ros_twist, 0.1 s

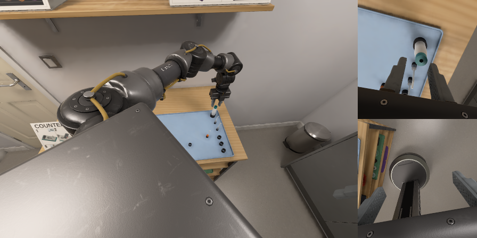R 406 -207 413, 0 0 -100, 0 -100 0, 110. L 637 353 134, 0 0 -100, 85 -52 0, 36. Base. Head 52 54. Camera 93 57 753, 37 46 -81, 78 -62 0

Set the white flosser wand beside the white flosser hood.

right_twist: {linear: {x: 0.000, y: 0.000, z: 0.000}, angular: {x: 0.00, y: 0.00, z: 0.00}}
right_gripper: {position: 0.110}
left_twist: {linear: {x: 0.000, y: 0.000, z: 0.000}, angular: {x: 0.00, y: 0.00, z: 0.00}}
left_gripper: {position: 0.036}
cmd_vel: {linear: {x: 0.000, y: 0.000}, angular: {z: 0.00}}
head: {pan: 0.00, tilt: 0.00}
